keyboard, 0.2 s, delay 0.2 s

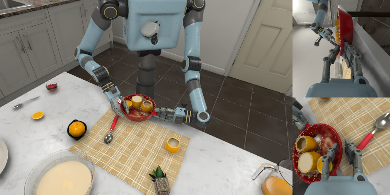R -66 657 630, 55 70 -46, -78 23 -58, 22. L 98 650 649, -96 12 27, 11 99 -6, 10. Camera 1454, 5 65 76, 100 -7 0

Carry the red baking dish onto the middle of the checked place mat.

R> a1 L> x10
